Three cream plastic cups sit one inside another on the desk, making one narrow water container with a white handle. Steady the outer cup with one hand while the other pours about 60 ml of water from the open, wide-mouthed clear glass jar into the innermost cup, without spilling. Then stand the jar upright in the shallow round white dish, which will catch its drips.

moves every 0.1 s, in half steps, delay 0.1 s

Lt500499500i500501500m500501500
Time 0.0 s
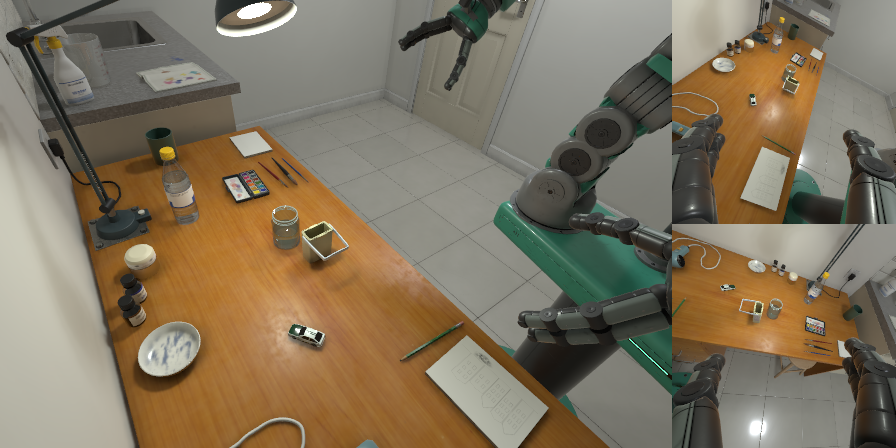C542 R554564458432569474438466571126t500425646i512574647m488574647e659500455 L563570311449562559558474577126t500575645i512426647m488426647e659508266

R496502509498500499500t500505500i500495500m500495500 L497504505t500494500i500506500m500506500
R490504522495500497500 L492510512t500488500i500512500m500512500
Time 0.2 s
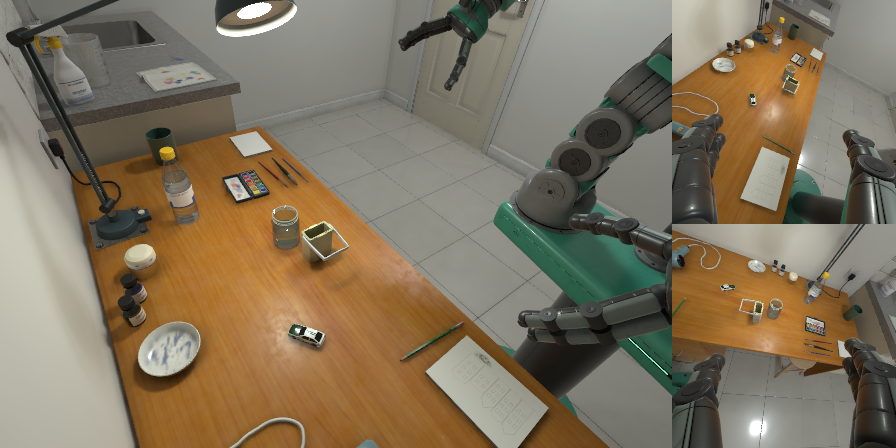C542 R554564458432569474438466571126t500425646i512573647m488573647e659500455 L562570311449562559558474577126t500574646i512427647m488427647e659508266

R480508540490500493500t500504500i500496500m500496500 L487516523497498501500t500489500i500511500m500511500
R472514556486500493500t500503501i500498501m500498501 L483524532t500491500i500511500m500511500
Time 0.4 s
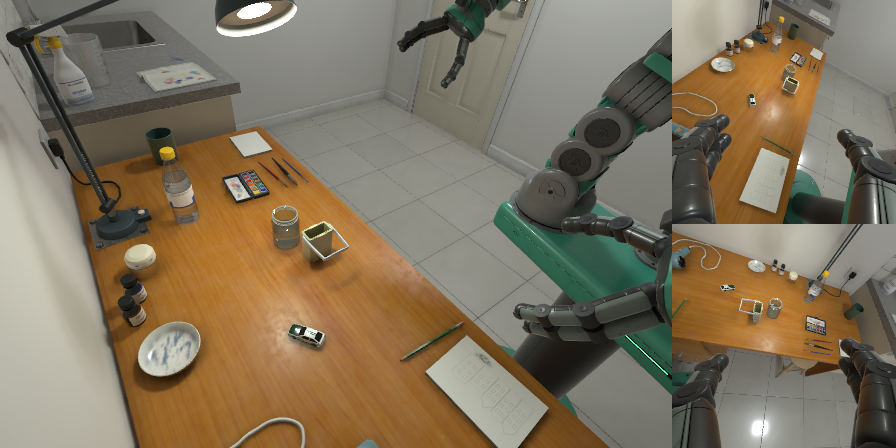C542 R552565462434570472437470572121t500430646i512568647m488568647e656500460 L561572313449563559558474577110t500564646i512437647m488437647e657508267

R456522572484500491500t500509503i500493502m500493502 L477532540497496501500t500493500i500511500m500511500
R444528583483500489500t500501500i500499500m500499500 L475540551497496501500t500494500i500510500m500510500
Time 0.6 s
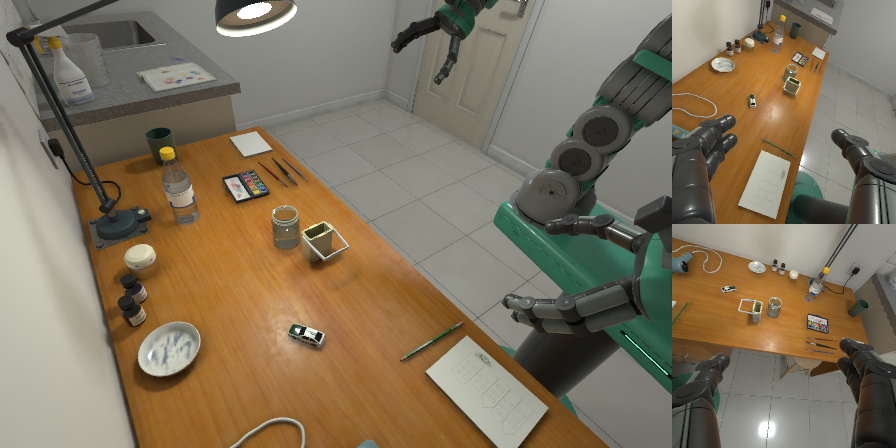C542 R548567469436570467437476574117t500433647i512567648m488567648e649501469 L559575317448563558557475578099t500560646i512443647m488443647e654509269

R432536582483496486500t500504501i500496501m500496501 L471544557494494501500t500494500i500504500m500504500
R421542580485494487500t500495498i500504498m500504498 L471544557494494501500t500494500i500503500m500503500
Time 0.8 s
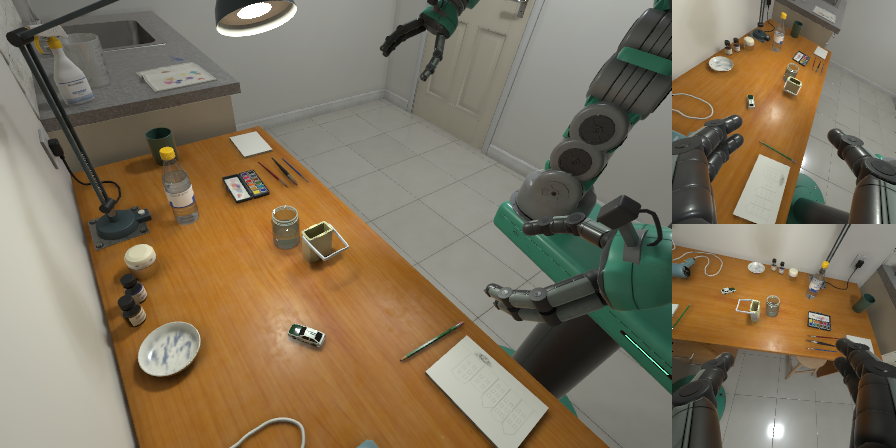C542 R542570478440570462434485574114t500434647i512565648m488565648e639502479 L556579323447564556556477580091t500556646i512448647m488448647e649509272

R416548566488492489500t500497499i500503499m500503499 L471546557494492501500t500497501i500506500m500506500
R411552556488490492500 L472546558493492503500t500502500i500501500m500501500
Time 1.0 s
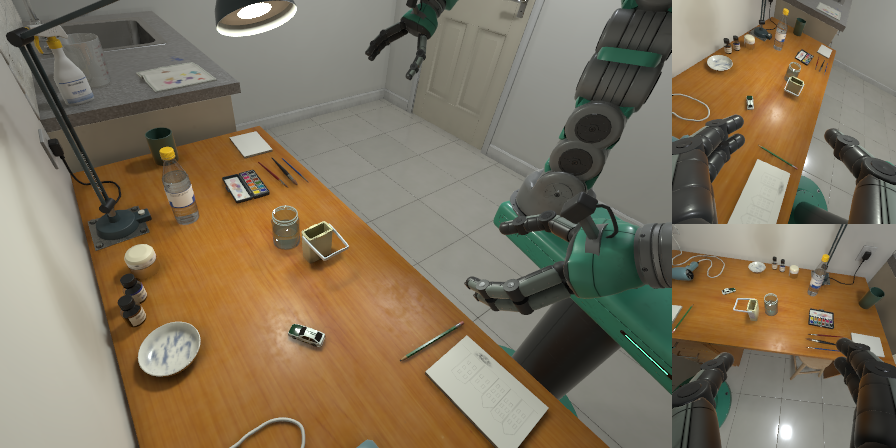C542 R534575485445571456431492572118t500432646i512567647m488567647e626506489 L552584329446565553554478581086t500553646i512450647m488450647e644510275

R407556541490486493500t500499499 L475544558493492503500t500499499
R404558527493484493500 L476544556493492503500t500490499i500506500m500506500
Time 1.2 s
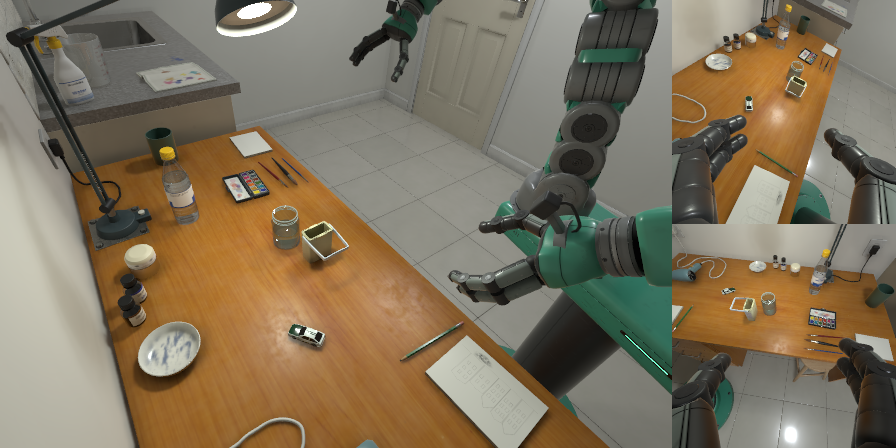C542 R524580489450570450427497569119t500431646i512568647m488568647e612511496 L550589335444565551552481583087t500554646i512450647m488450647e639511280

R403560514496484495500 L479544556493492503500t500498500i500501500m500501500
R407562502497482498500 L479544556493492503500t500501500i500498500m500498500
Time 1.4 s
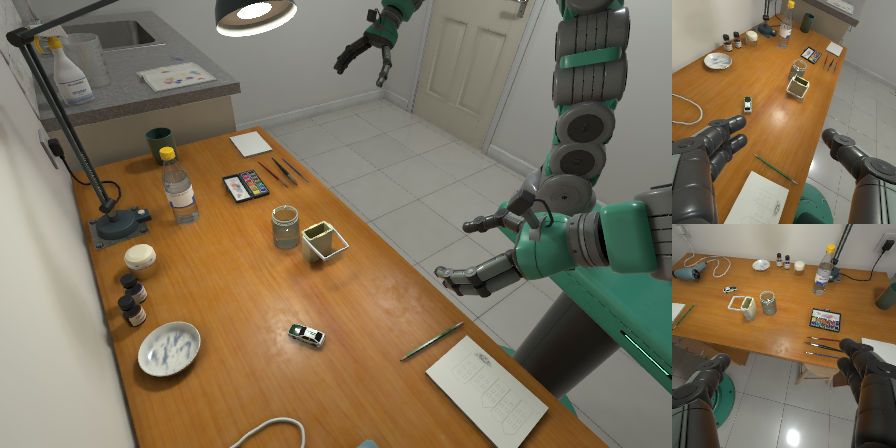C542 R517584491454570446424500565120t500431646i512568647m488568647e605514498 L548592339442566548550482584079t500549646i512453647m488453647e637511282

R407566490496478499500 L479544556493492503500
R411566478496476499500 L479546556493492503500
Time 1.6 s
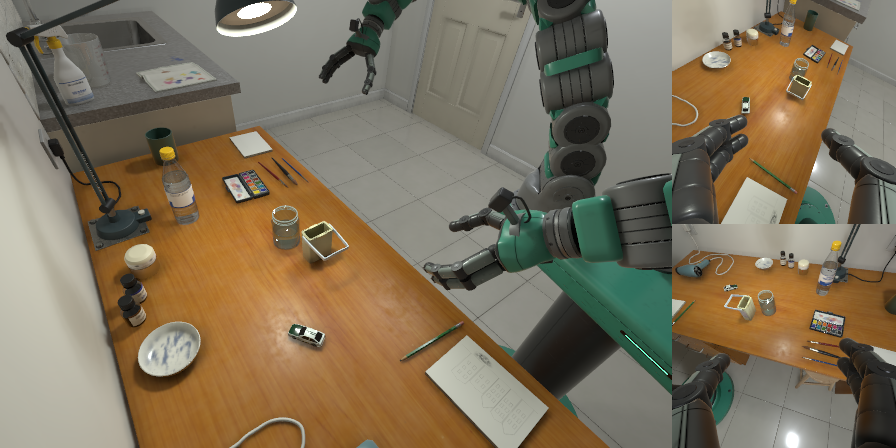C542 R508591491459570441419502559120t500431645i512568647m488568647e591520500 L546597345441567545548484586083t500551646i512451647m488451647e632512287

R414566466496476499500 L479546556492492502500
R417568455494476501500 L479548559492490502500
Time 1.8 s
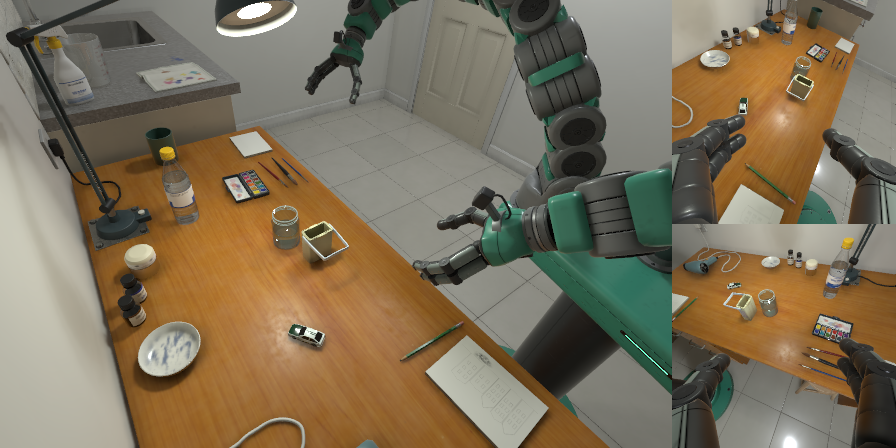C542 R499597488465569437414503551120t500431645i512568647m488568647e577528500 L543602351439567542546487588085t500552646i512450647m488450647e627513293

R422570447494474501500e385570484 L481548560493490503500
R428570439493472503500e390570483 L482548558493492503500
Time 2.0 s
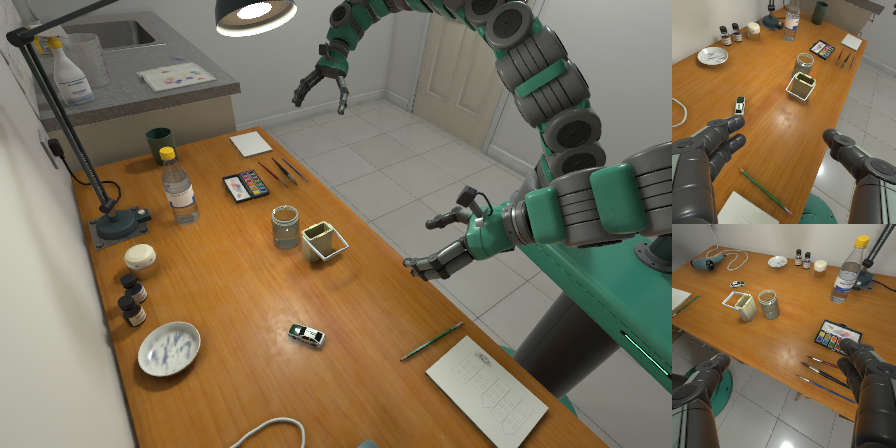C542 R491605483471567432410505543120t500431645i512568647m488568647e564536499 L541607357438568538543490590086t500552646i512449647m488449647e621514302

R435570432493470503500e397574481 L485552560493492503500
R441568423492470504500e407574477 L485552560494492501500
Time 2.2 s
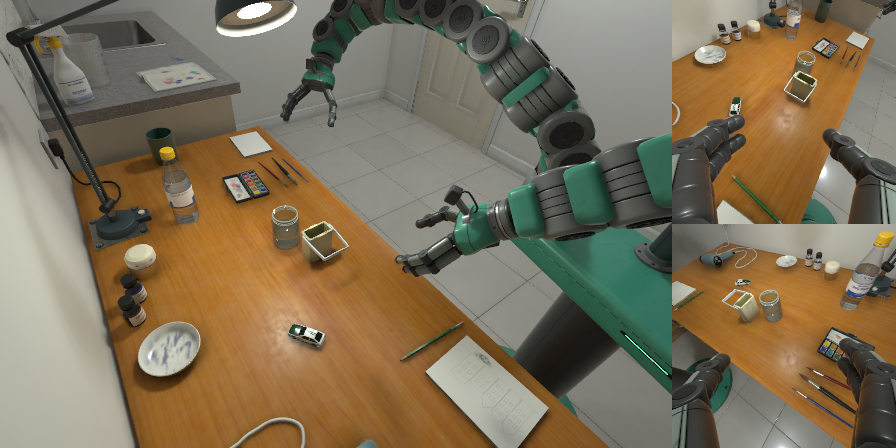C542 R484612477478565428406505533120t500431645i512568647m488568647e552543497 L539612362436569535541492591086t500552646i512449647m488449647e616515309

R448568421491470503500e416572481 L485552560494494501500
R458566416491470503500e424574480 L485550560493494503500
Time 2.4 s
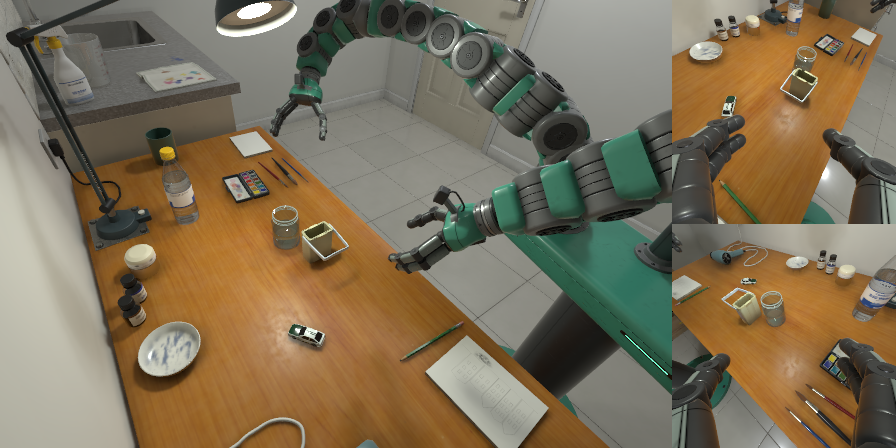C542 R478619469486563424403505522120t500431645i512568647m488568647e542551495 L537617369435569532539494592086t500552646i512449647m488449647e611518318

R466566411489470505500e431578477 L485552560495494504500
R471564408488472504500e437582472 L487552559496494502500
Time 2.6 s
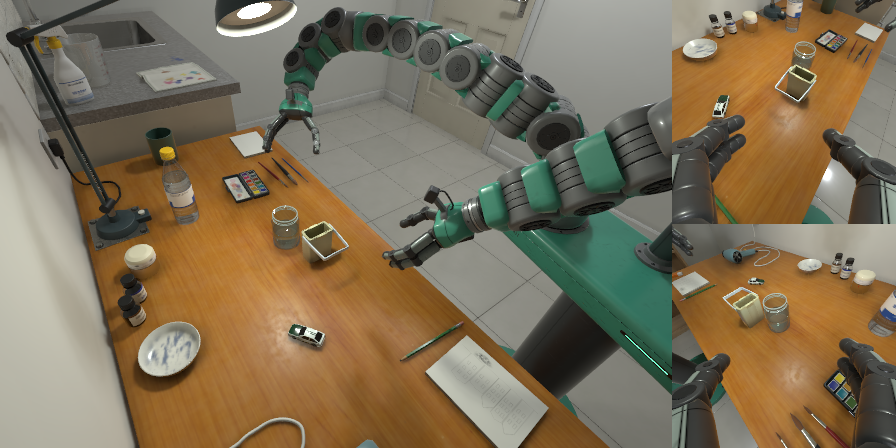C542 R474626460494561421401505511120t500431645i512568647m488568647e534559493 L536623375434569529537496593086t500552646i512449647m488449647e607521327

R478558412487472505500e445580474 L489548555496494502500
R486554418488474504500e454576471 L489544551496494502500
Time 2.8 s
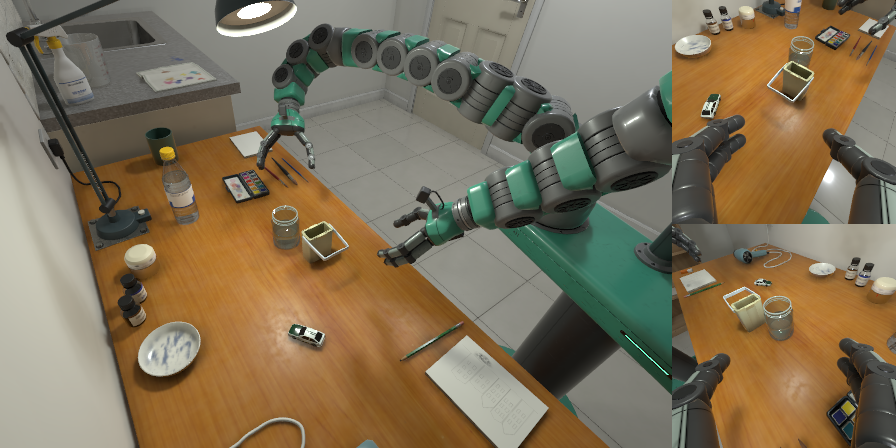C542 R471632450502557418400504500120t500431645i512568647m488568647e527567490 L534628381433570527535498594086t500552646i512449647m488449647e604524336

R492542429489478505500e465564474 L491536542
R495534441491482503500 L494530534499498502500
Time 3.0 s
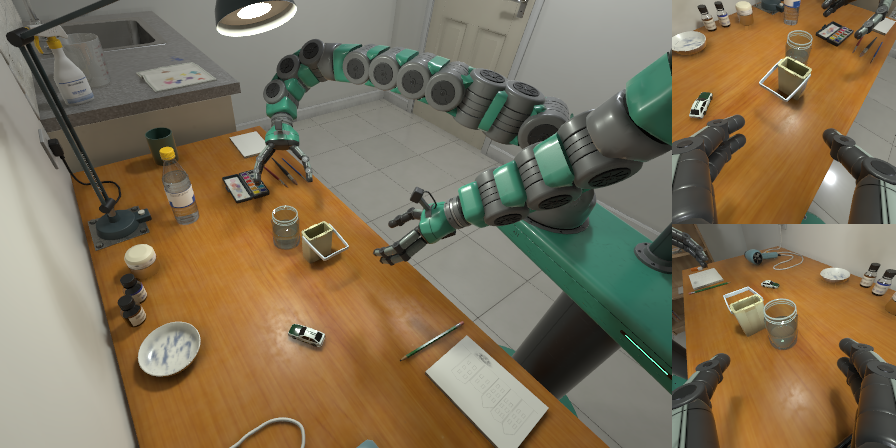C542 R471637442509554416400502491120t500431645i512568647m488568647e522576487 L533632385432569525533499594086t500552646i512449647m488449647e601528344

R498524457493488503500 L495524525
R500518471494492501500 L498518518
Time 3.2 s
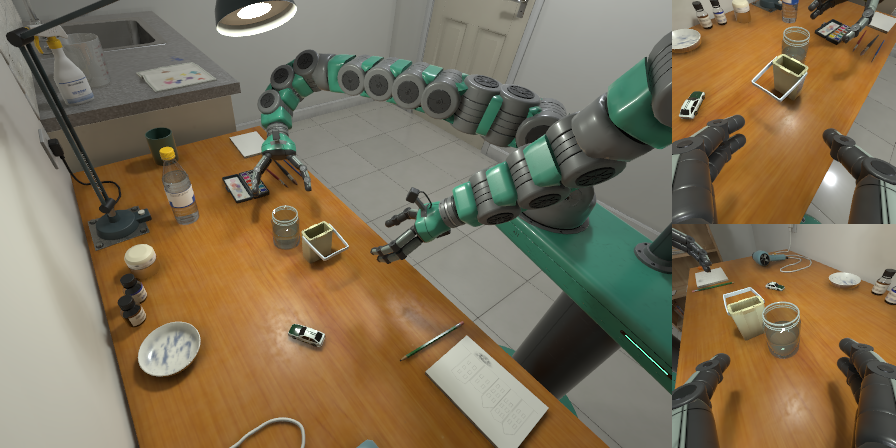C542 R470640436514551415401501484120t500431645i512568647m488568647e518582484 L533635389432569524533500594086t500552646i512449647m488449647e600530348

R500510483 L498510511500498500500
hold
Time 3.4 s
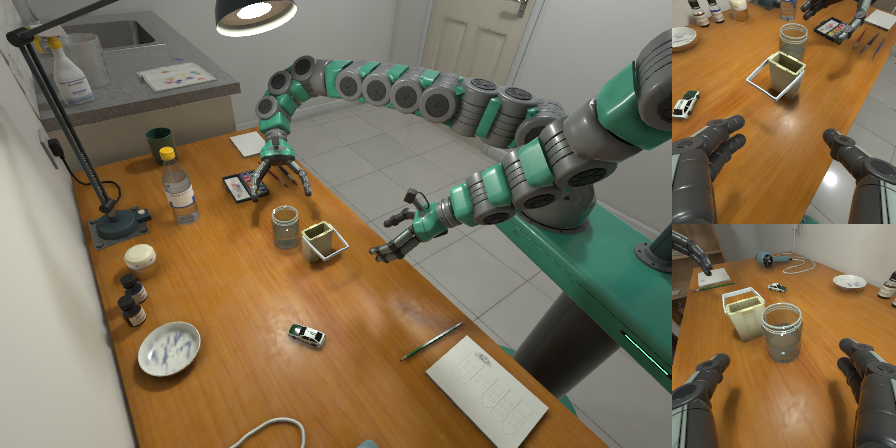C542 R470642434516550415402500482120t500431645i512568647m488568647e517585482 L532637390432569524533500594086t500552646i512449647m488449647e598532351

R499500497500498500500
hold
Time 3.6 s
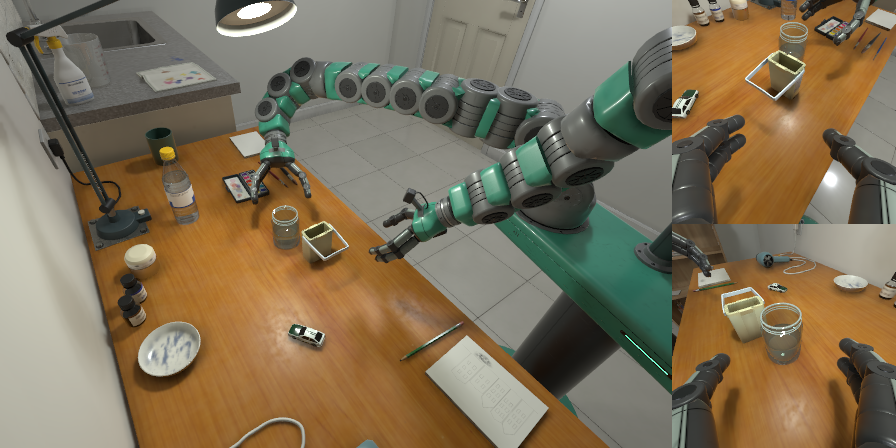C542 R470642433516550415402500482120t500431645i512568647m488568647e517586482 L532637391432569523532500595086t500552646i512449647m488449647e598532352

hold
R503506488t500505500i500497499m500497499
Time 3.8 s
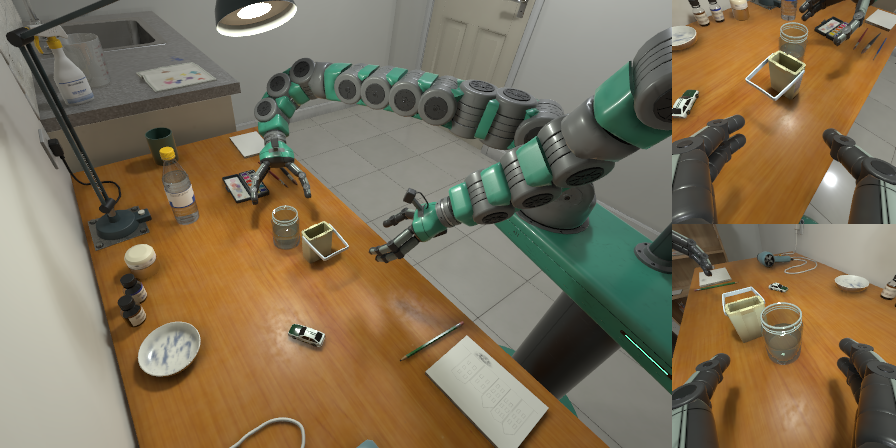C542 R470642433516550415402500481120t500431645i512568647m488568647e516586482 L532637391432569523532500595086t500552646i512449647m488449647e598532352

R504514476t500506500i500496499m500496499
R507524461i500496500m500496500
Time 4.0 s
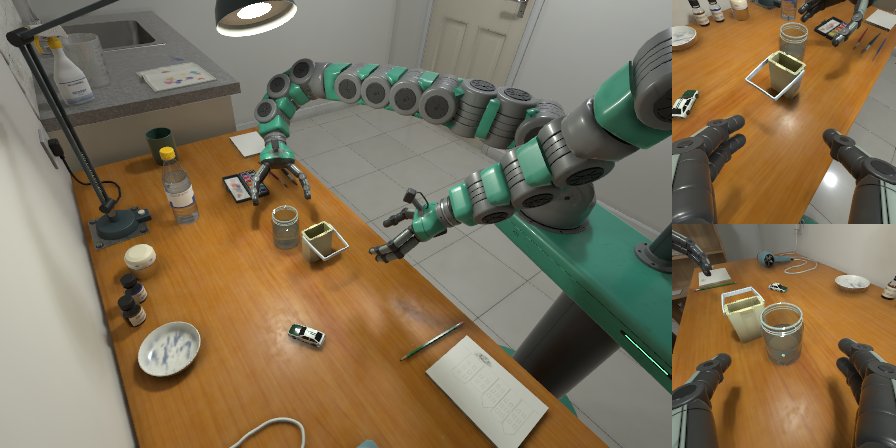C542 R471643432517550415402500481115t500434646i512566647m488566647e516586481 L532637391432569523532500595086t500552646i512449647m488449647e598532352

R510534454t500503500i500495500m500495500
R513538446i500494500m500494500
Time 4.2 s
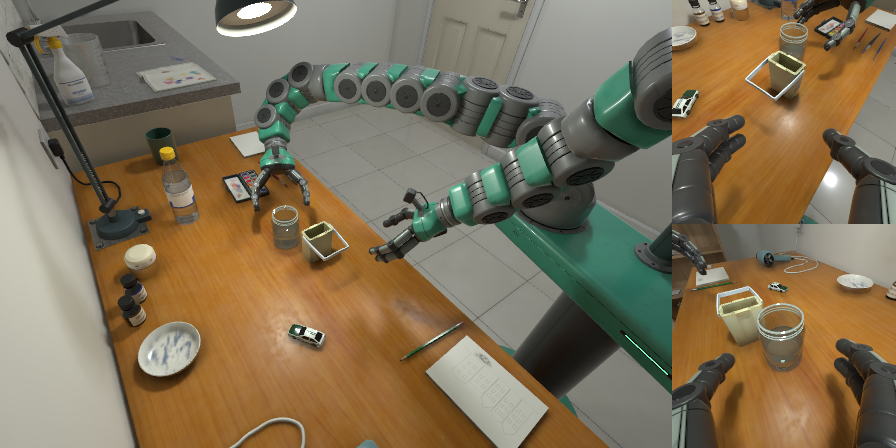C542 R471646427516550415402500481110t500437645i512564647m488564647e516585479 L532637391432569523532500595086t500552646i512449647m488449647e598532352

R510536446t500502500
R508528452t500502500i500495500m500495500
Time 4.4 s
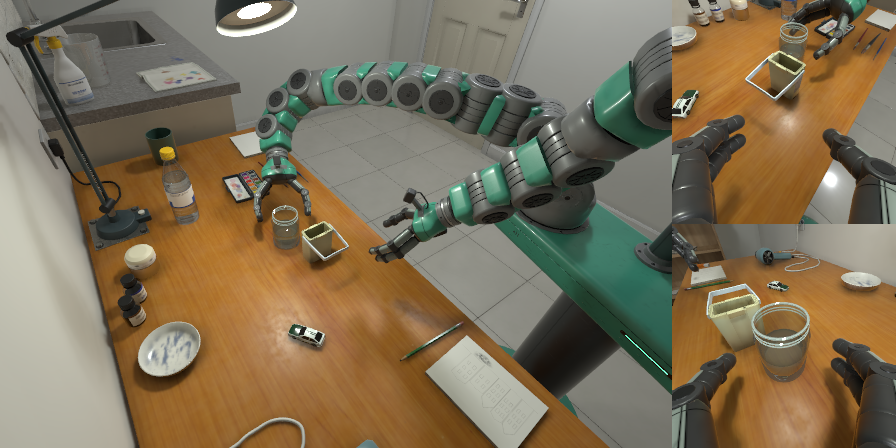C542 R472650422517550415402500481104t500438646i512560646m488560646e515584476 L532637391432569523532500595086t500552646i512449647m488449647e598532352

R508520464t500503500i500494500m500494500
R504514476t500503500i500494500m500494500
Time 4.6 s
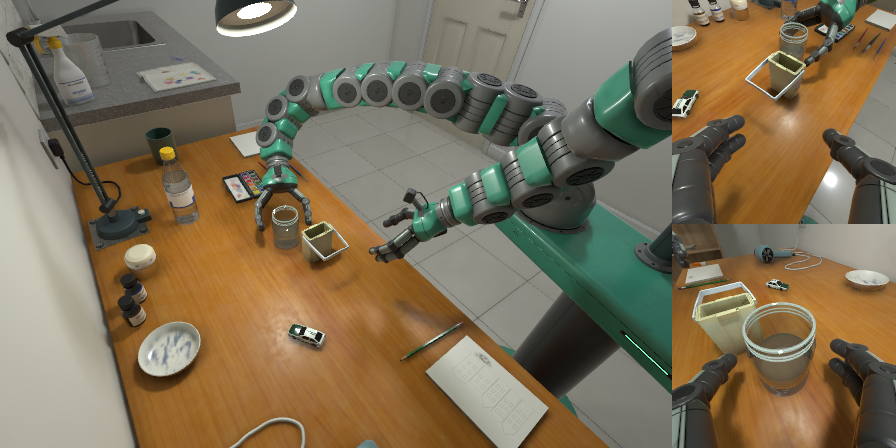C542 R474653416517550415402500481099t500440646i512556646m488556646e514584471 L532637391432569523532500595086t500552646i512449647m488449647e598532352

R503510485t500503500i500494500m500494500
R501504491t500503500i500494500m500494500
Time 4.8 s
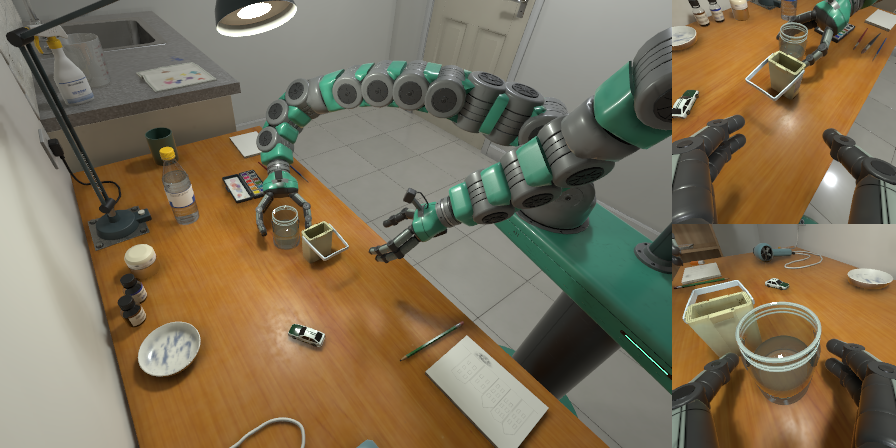C542 R474654415516550415402500481094t500442646i512553646m488553646e514584470 L532637391432569523532500595086t500552646i512449647m488449647e598532352

Rt500504500i500494500m500494500
Rt500504500i500494500m500494500
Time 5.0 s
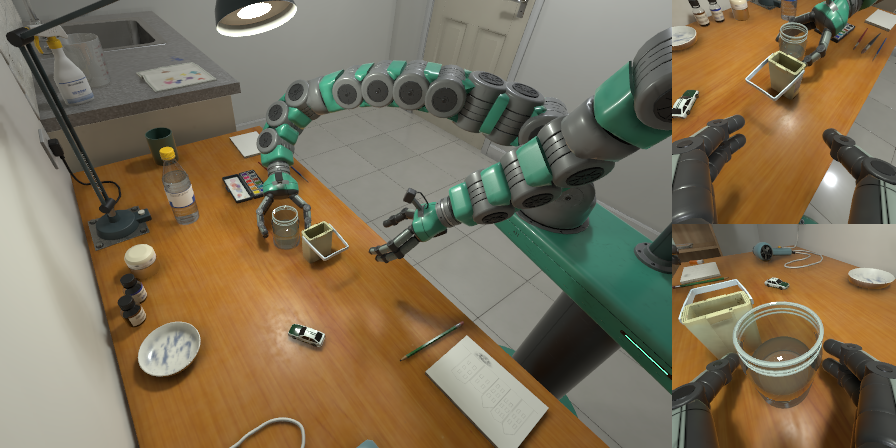C542 R474654414516550415402500481089t500443646i512550646m488550646e514584470 L532637391432569523532500595086t500552646i512449647m488449647e598532352

Rt500505500i500494500m500494500
Rt500505500i500494500m500494500
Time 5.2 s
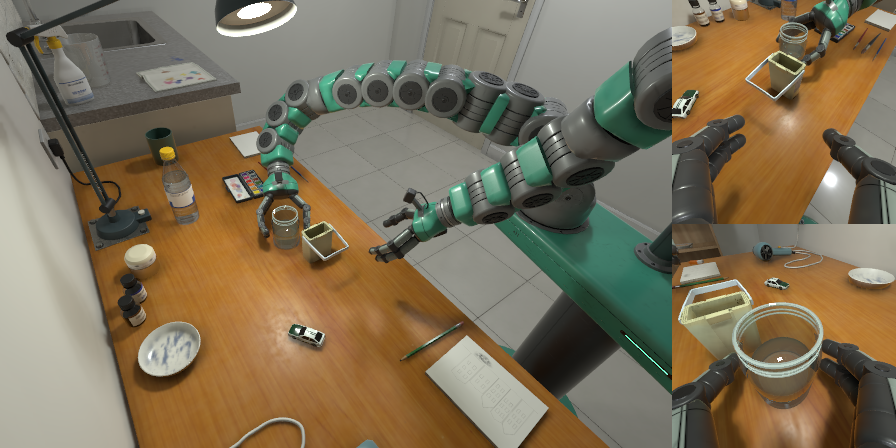C542 R474654414516550415402500481083t500446646i512546646m488546646e514584469 L532637391432569523532500595086t500552646i512449647m488449647e598532352

Rt500505500i500495500m500495500
Rt500505500i500495500m500495500
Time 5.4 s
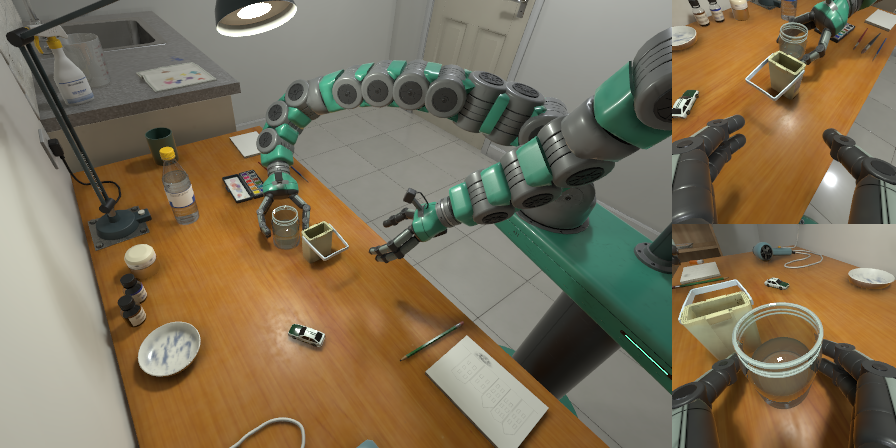C542 R474654414516550415402500481077t500449646i512543646m488543646e514584469 L532637391432569523532500595086t500552646i512449647m488449647e598532352

Rt500505500i500495500m500495500
Rt500504500i500495500m500495500
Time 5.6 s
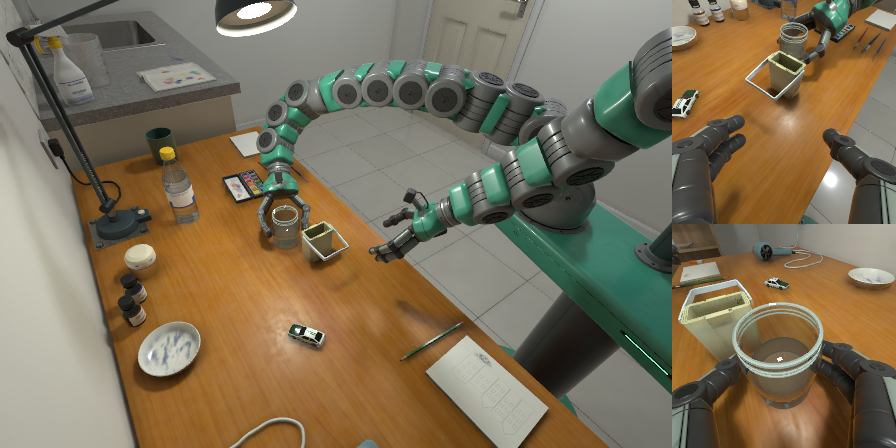C542 R474654414516550415402500481069t500453646i512539646m488539646e514584469 L532637391432569523532500595086t500552646i512449647m488449647e598532352

Rt500504500i500495500m500495500
Rt500505500i500495500m500500501
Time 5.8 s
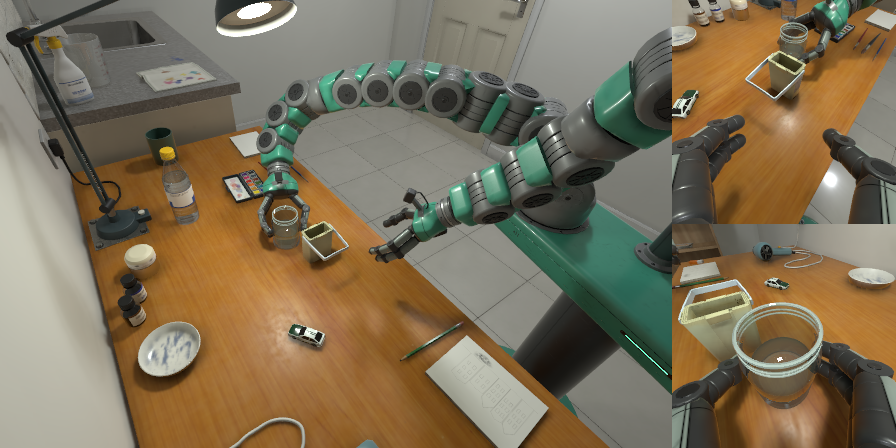C542 R474654414516550415402500481066t500454646i512537646m488538646e514584469 L532637391432569523532500595086t500552646i512449647m488449647e598532352

Rt500505500i500499500m500501500
R500498500t500510499i500493499m500491499
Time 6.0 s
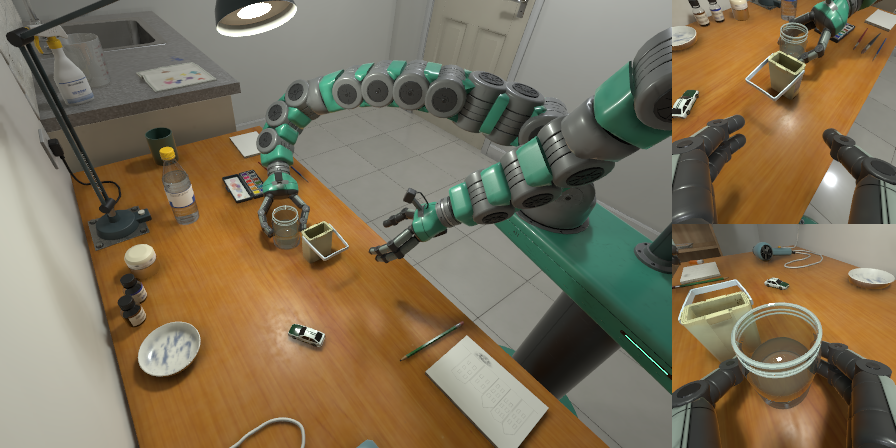C542 R474654414516550415402500481064t500456646i512536646m488538647e514584469 L532637391432569523532500595086t500552646i512449647m488449647e598532352

R500486500t500521497i500484497m500482497 L497506505
R500470500t500531493i500476495m500476495 L494512513
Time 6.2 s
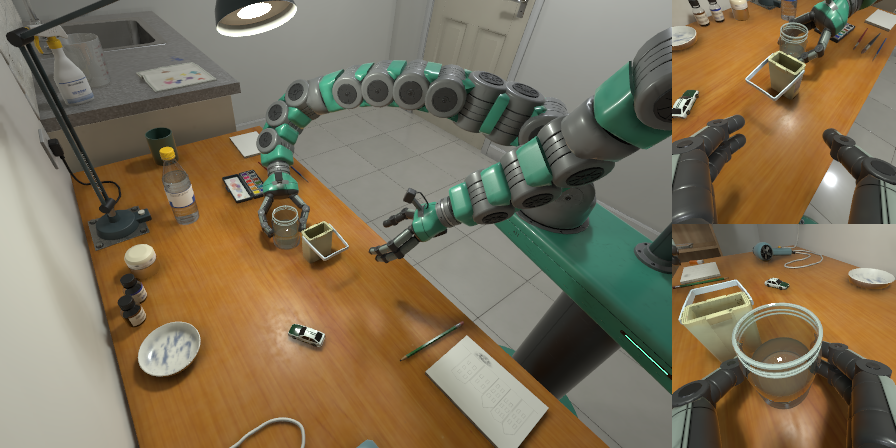C542 R474654414516550415402500481062t500457645i512536646m488537647e514584469 L532637391432569523532500595086t500552646i512449647m488449647e598532352

R501454498503498507500 L489522519499498502500
R502446497505494513500t500532492i500476494m500475494 L486528524499494504500e488528543
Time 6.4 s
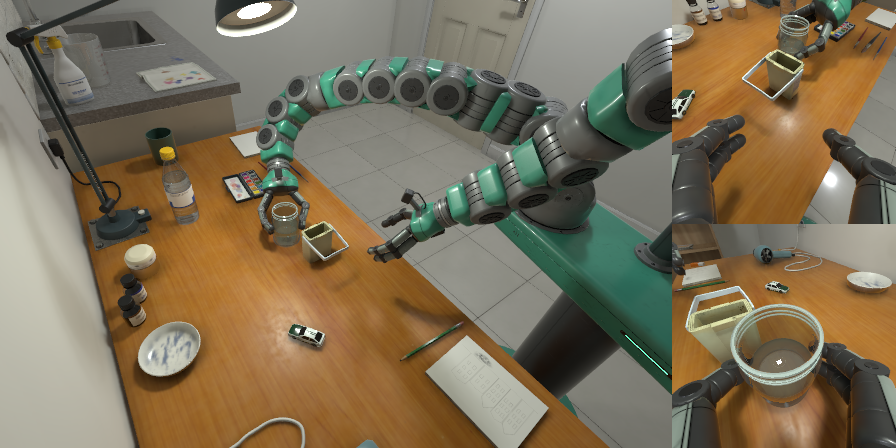C542 R474650414516550415402500481060t500458645i512534646m488536647e515581469 L531639392432569523532500595086t500552646i512449647m488449647e597534353

R503438495508488520500 L481536531501488506500e487540561
R505434493511484527500 L477542537502484508500
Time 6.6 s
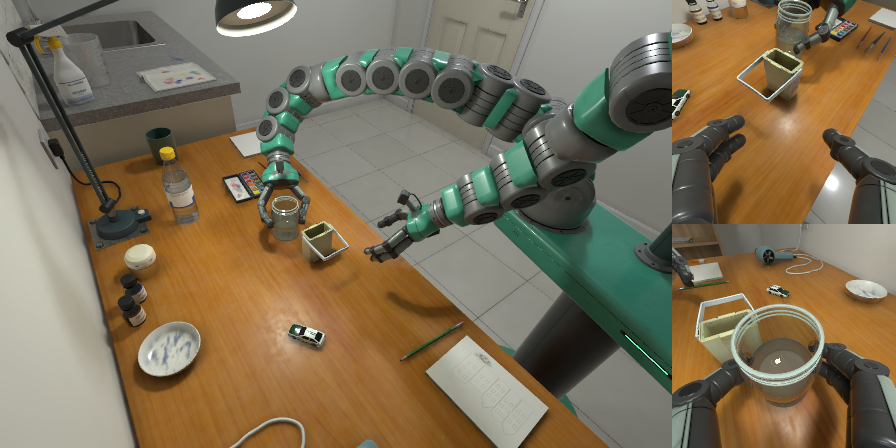C542 R474645413515553417402494479060t500458645i512534646m488536647e516575468 L530642395430568521530501596086t500552646i512449647m488449647e596536357

R506440492511482530500 L475538536500482510500
R507446490513482531500 L476534532500480510500
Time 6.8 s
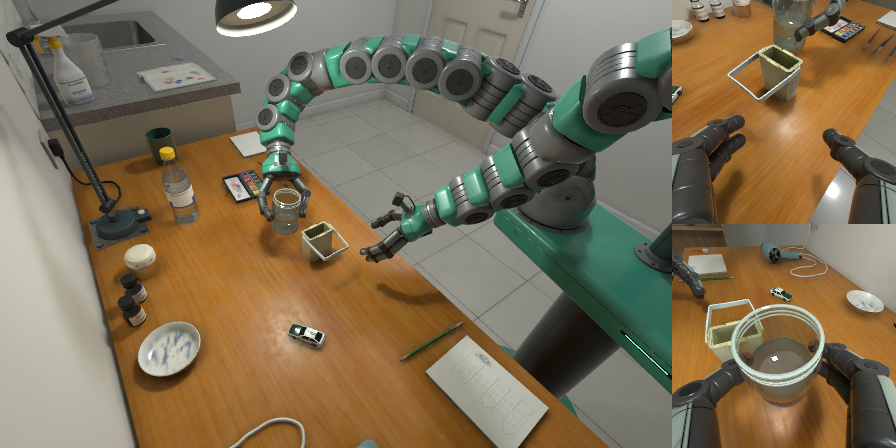C542 R475638412514558420405485472060t500458645i512534646m488536647e518567465 L527646399427566517524501597086t500552646i512449647m488449647e595541365

R508458488511480530500 L479532527500478510500
R510464485510480531500 L478526526502478511500
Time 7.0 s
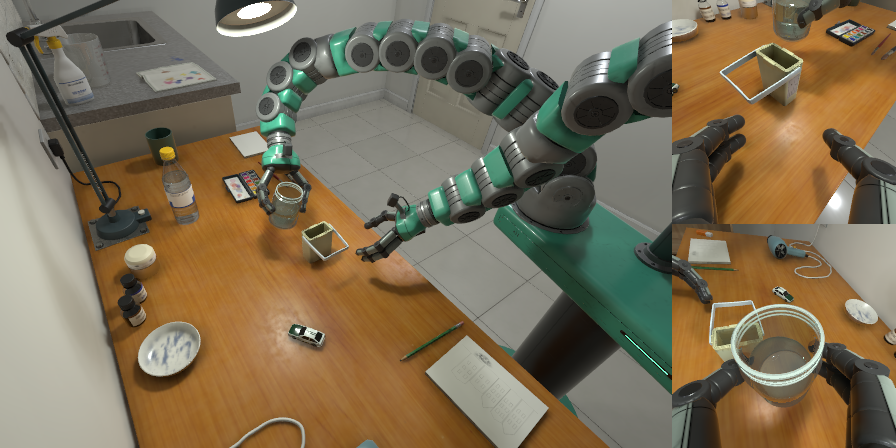C542 R475634411513563423409477466060t500458645i512534646m488536647e520559462 L524650402425565512517501599086t500552646i512449647m488449647e594546372

R507472486509480530500 L477524523501478513500
R509480484509480530500 L479522520499480512500
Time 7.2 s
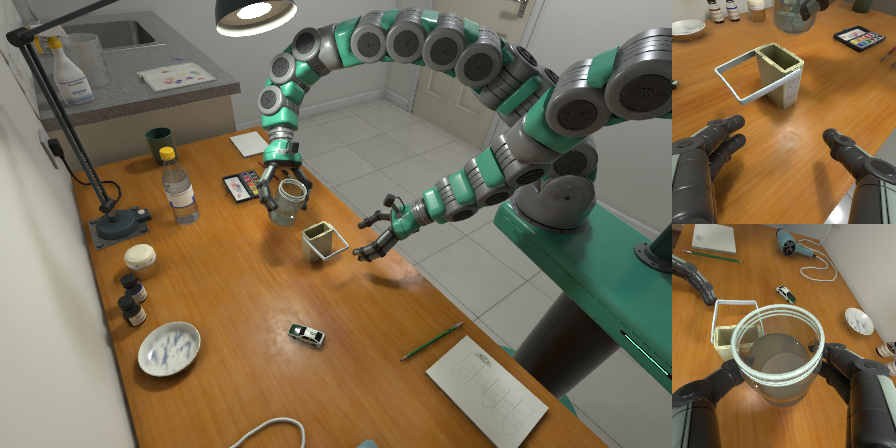C542 R477630410510568427417466457060t500458645i512534646m488536647e523550456 L521653405421561505507501600086t500552646i512449647m488449647e594552382

R511488483509480530500 L478518519500480510500
R512494482507480529500 L474516516502478511500
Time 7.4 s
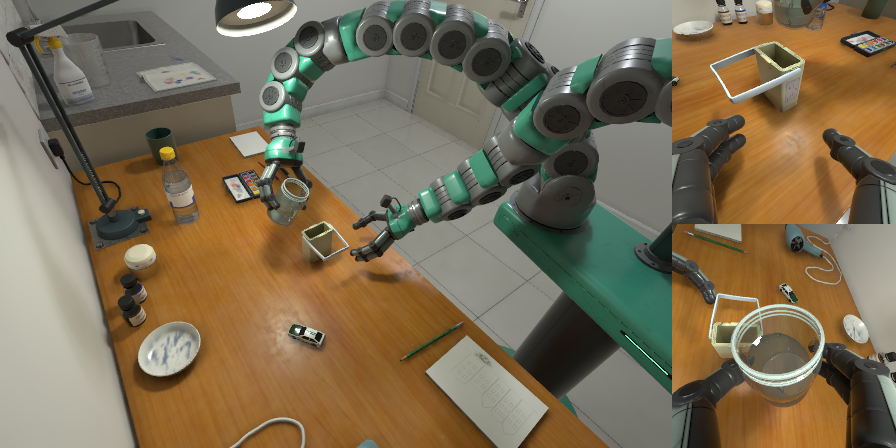C542 R477629408508570429422460452060t500458645i512534646m488536647e524548455 L519654406419559501502502600086t500552646i512449647m488449647e594554385

R507502486506480526500 L474516516501478513500
R508506488507482522500 L474512514499480512500
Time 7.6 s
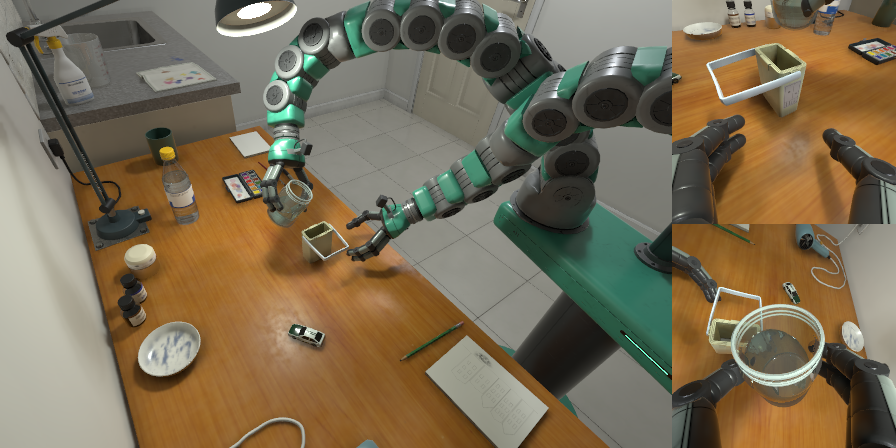C542 R478629407506572431430454446060t500458645i512534646m488536647e526544451 L517656408417556495494501600086t500552646i512449647m488449647e593558390

R508506491505486518500 L473508511500482510500
R505506493503490514500 L477508506502486508500
